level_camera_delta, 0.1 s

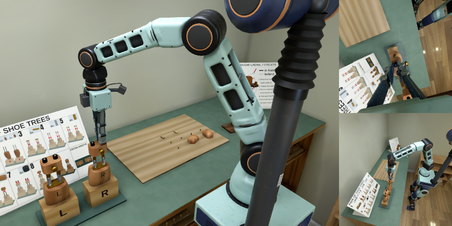R -221 524 806, -1 100 -1, 55 0 -84, 13. Base. Camera 811, 1 47 88, 100 -3 0

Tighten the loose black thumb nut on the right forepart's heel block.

R500500500500501500487
